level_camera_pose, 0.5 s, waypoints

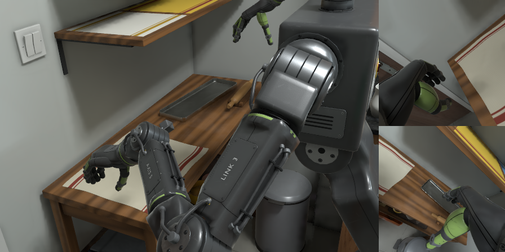R 190 355 1263, 0 100 0, -89 0 46, 96, tips 15 -12 123, 21 106 124, 4 106 125, -13 107 122, -28 104 102. L -227 562 798, -23 96 13, 83 26 -49, 41, tips 15 -19 124, 21 -75 125, 4 -76 125, -12 -76 122, -27 -78 110. Base. Camera 680, -2 46 89, 100 5 0
R547589566500600500411500546096t500500500i500500500m500500500r500500500l500500500 L443640449477596513583526451041t500500500i500500500m500500500r500500500l500500500 B500500500

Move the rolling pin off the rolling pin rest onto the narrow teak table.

R547588565500600501411500546096 L443640449477596513583527451041 B515490543
